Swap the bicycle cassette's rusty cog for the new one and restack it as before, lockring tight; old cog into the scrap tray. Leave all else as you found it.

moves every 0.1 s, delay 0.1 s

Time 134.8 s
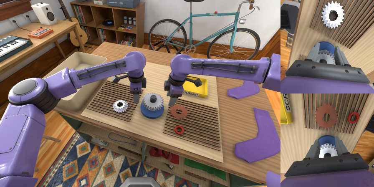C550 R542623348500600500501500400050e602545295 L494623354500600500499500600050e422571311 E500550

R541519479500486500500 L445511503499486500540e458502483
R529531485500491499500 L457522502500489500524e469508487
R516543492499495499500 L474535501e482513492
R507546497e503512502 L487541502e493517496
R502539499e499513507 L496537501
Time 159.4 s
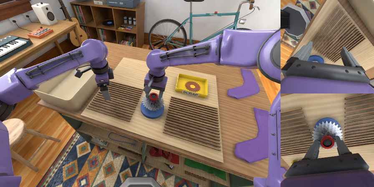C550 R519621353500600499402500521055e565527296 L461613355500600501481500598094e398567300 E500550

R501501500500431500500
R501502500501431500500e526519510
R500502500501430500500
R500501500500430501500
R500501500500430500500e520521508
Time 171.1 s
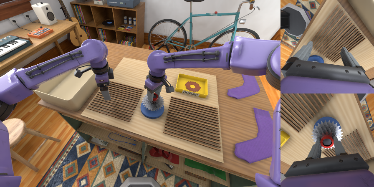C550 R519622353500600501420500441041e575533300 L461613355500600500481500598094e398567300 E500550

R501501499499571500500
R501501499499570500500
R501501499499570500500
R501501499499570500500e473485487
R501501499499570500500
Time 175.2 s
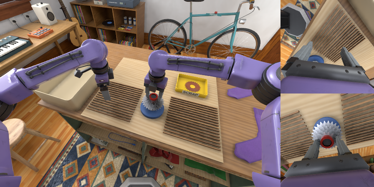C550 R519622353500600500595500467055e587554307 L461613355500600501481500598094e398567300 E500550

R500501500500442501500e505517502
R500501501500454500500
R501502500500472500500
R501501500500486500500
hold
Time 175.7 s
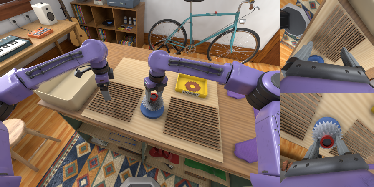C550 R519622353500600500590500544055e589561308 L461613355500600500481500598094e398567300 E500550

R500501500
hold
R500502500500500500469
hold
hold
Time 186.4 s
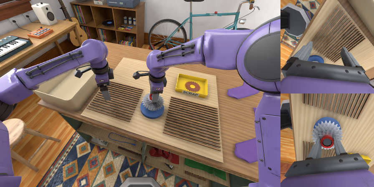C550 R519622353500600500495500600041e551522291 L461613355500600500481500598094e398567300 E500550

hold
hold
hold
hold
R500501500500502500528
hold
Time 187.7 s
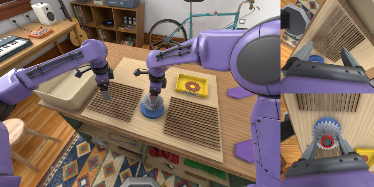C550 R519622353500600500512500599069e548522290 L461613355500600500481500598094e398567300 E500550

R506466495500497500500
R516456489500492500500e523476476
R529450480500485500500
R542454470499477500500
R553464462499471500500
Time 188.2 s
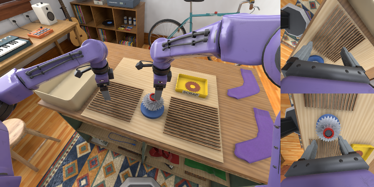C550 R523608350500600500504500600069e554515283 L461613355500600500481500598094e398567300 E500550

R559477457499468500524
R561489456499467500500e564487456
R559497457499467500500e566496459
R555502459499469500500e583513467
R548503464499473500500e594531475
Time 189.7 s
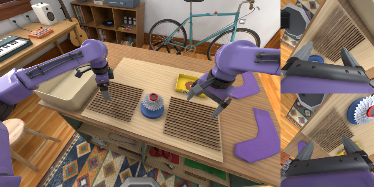C550 R561598322500600500437500577093e611522259 L461613355500600501481500598094e398567300 E500550

hold
hold
hold
hold
hold
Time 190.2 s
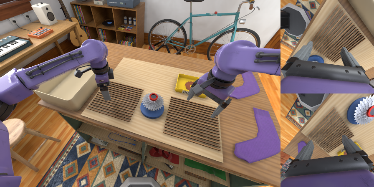C550 R561598322500600500437500577093e611522259 L461613355500600500481500598094e398567300 E500550

hold
hold
hold
hold
hold
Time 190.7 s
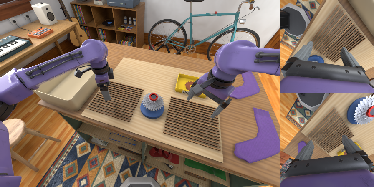C550 R561598322500600500437500577093e611522259 L461613355500600500481500598094e398567300 E500550

done
